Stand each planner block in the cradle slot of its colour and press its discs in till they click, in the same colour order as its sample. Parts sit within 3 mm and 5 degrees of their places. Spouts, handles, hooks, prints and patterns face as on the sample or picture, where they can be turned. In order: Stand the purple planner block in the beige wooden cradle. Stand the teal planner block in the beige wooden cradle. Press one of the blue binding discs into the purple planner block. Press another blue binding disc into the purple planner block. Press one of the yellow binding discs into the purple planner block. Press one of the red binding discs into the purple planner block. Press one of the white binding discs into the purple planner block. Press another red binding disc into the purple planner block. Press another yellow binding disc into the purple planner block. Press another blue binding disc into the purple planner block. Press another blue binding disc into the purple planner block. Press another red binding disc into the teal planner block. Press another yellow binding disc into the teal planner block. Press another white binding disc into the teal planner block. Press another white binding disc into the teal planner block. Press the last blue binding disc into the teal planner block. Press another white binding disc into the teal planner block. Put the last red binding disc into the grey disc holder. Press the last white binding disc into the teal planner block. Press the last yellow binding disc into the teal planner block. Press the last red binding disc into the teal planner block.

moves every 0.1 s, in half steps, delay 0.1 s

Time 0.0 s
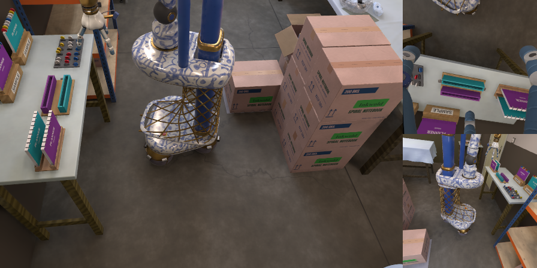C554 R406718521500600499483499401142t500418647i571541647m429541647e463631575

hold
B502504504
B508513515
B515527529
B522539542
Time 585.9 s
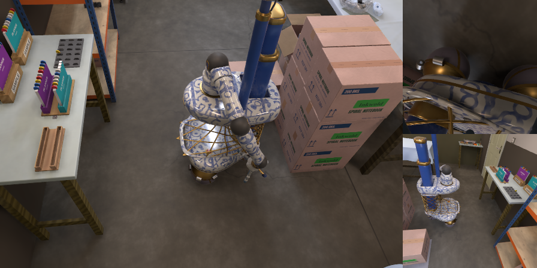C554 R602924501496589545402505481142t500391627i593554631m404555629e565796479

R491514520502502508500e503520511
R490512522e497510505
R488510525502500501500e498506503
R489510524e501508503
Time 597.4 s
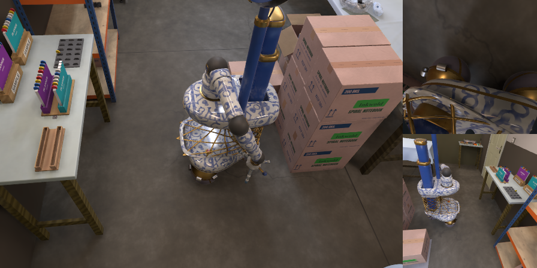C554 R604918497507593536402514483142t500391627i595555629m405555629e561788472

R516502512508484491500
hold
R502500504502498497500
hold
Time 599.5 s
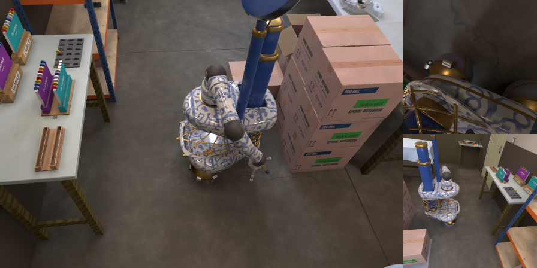C554 R608919500509591541406522473142t500391627i595555629m405555629e557794470

R493518512507500504500
R494518510507500504500
R493516512507500504500
R493514512507500504500
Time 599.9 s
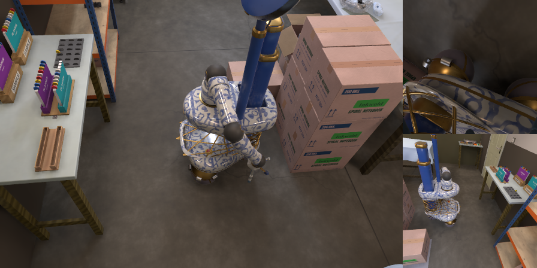C554 R606922502506589545405520474142t500391627i595555629m405555629e557798471

R492514514507500504500
R492514514506500506500
R492512514506500506500
R493510512507500504500
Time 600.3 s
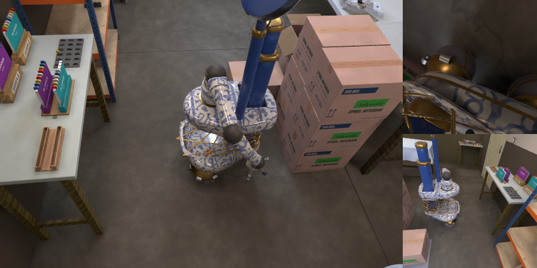C554 R604925505503587550405518475142t500391627i595555629m405555629e557802472

R493510512507500504500
R495510513507500504500
R494508510507500504500
R493508512509500505500
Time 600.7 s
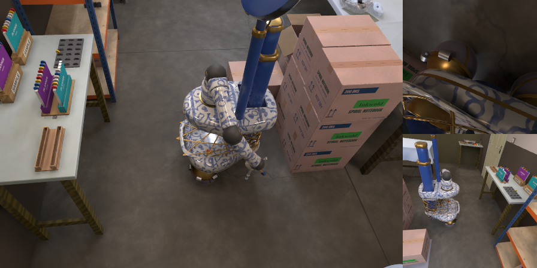C554 R603927508501584554404516476142t500391627i595555629m405555629e557806473

R493510512509500505500
R494510510507500504500
R496506507
hold
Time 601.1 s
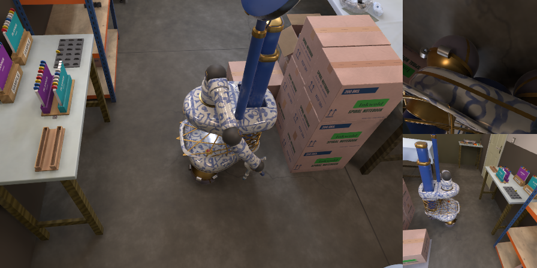C554 R602929510499581559404515477142t500391627i595555629m405555629e557810474

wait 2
Rt500505504i495497504m505497504
hold
Ri495497503m505497503
Rt500505504i495497503m505497503
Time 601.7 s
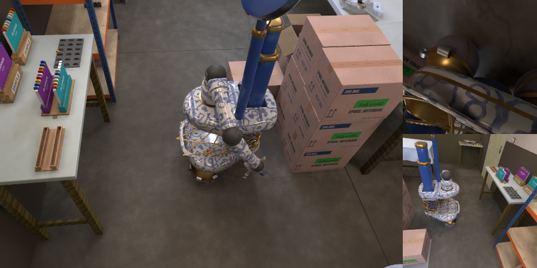C554 R602929510498581559404515477142t500394630i592553631m408553632e557811474

Rt500503502i498499501m502499502
Rt500506504i495497504m506497505
Rt500509505i491495506m511494507
Ri491495506
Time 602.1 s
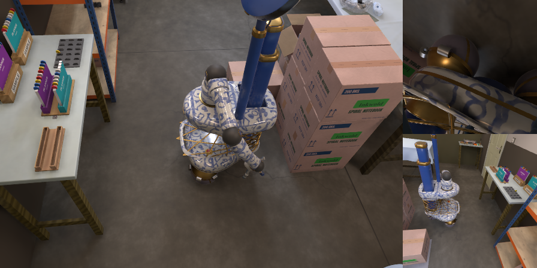C554 R602929510498581559404515477142t500399634i588550634m410551633e557811474

Rt500506504i492496505m512494507
Rt500494497i506503496m501500500
R501502498498500499500m501500500
hold
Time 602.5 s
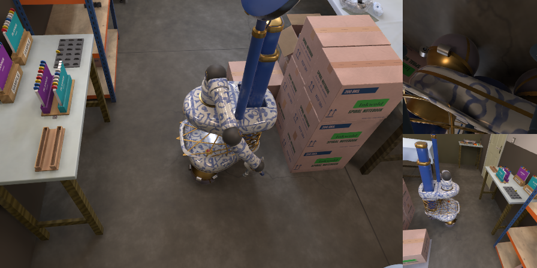C554 R601929510498581559404514477142t500406638i580546640m412550634e557811474

Rm502500501
Ri501501499m503500501
hold
hold
R500498496495500497500e490494494
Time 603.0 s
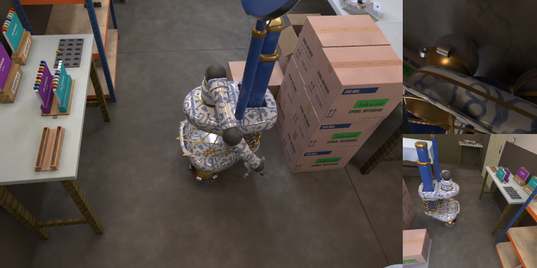C554 R601929510498581559404514477142t500399634i587550635m412550634e557811474

R499494490491500492500m504500502e485482489
R498490487487502490500e485474487
R497490489487502490500e491470488
R497490489489500491500
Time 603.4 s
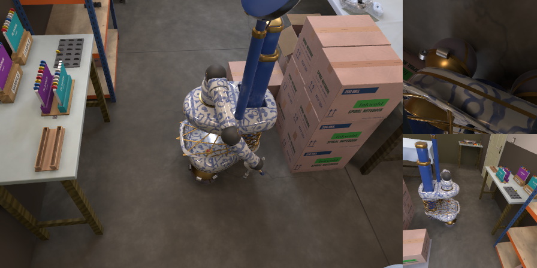C554 R601927508501584554404516477142t500399634i587550635m412550634e555808473

R500500500500500500500m505501502
hold
hold
hold
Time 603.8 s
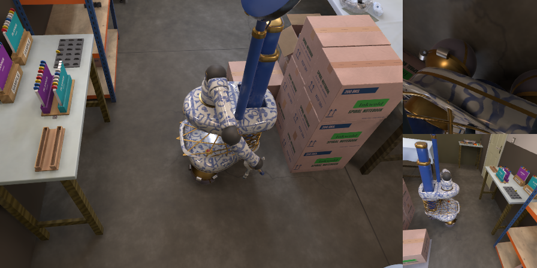C554 R601927508501584554404516477142t500399634i587550635m413551634e555806472

Rm503499502
Rt500501501
Ri499499501m502498502
Rt500504502i495497503m506496504
Rt500507504i490494506m511493507
Rt500508504i489494506m513492508
Rt500506503
